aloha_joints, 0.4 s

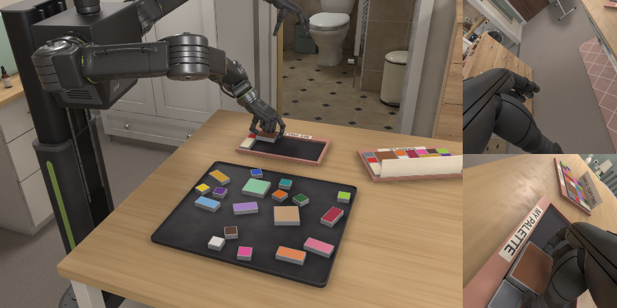R joints 97 0 -118 93 -122 73 -66, 510 67 872, 0 0 -100, 98 -18 0, 36, tips 12 8 96, 12 74 98, 5 38 53, -8 36 47, -18 35 43. L joints 125 69 -112 105 77 -72 49, 539 359 1092, 0 0 -100, -98 -20 0, 81, tips 13 10 103, 18 -89 104, 3 -90 105, -11 -90 102, -24 -88 86. Torso joints 701. Base. Camera 704 -1089 1496, -22 83 -50, 97 23 -5
[2.177, 1.208, -1.963, 1.836, 1.336, -1.249, 0.854, 1.00, 0.013, 0.010, 0.103, 0.018, -0.089, 0.104, 0.003, -0.090, 0.105, -0.011, -0.090, 0.102, -0.024, -0.088, 0.086, 1.692, 0.009, -2.064, 1.616, -2.130, 1.271, -1.145, 0.45, 0.012, 0.008, 0.096, 0.012, 0.074, 0.098, 0.005, 0.038, 0.053, -0.008, 0.036, 0.047, -0.018, 0.035, 0.043, 0.701, 0.000, 0.000, 0.000]

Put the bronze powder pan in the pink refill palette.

[2.176, 1.206, -1.963, 1.834, 1.337, -1.249, 0.853, 1.00, 0.013, 0.010, 0.103, 0.018, -0.089, 0.104, 0.003, -0.090, 0.105, -0.011, -0.090, 0.102, -0.024, -0.088, 0.086, 1.689, 0.006, -2.068, 1.617, -2.136, 1.272, -1.138, 0.51, 0.010, 0.002, 0.100, 0.012, 0.074, 0.099, 0.005, 0.037, 0.053, -0.008, 0.035, 0.048, -0.018, 0.035, 0.043, 0.701, 0.000, 0.000, 0.000]
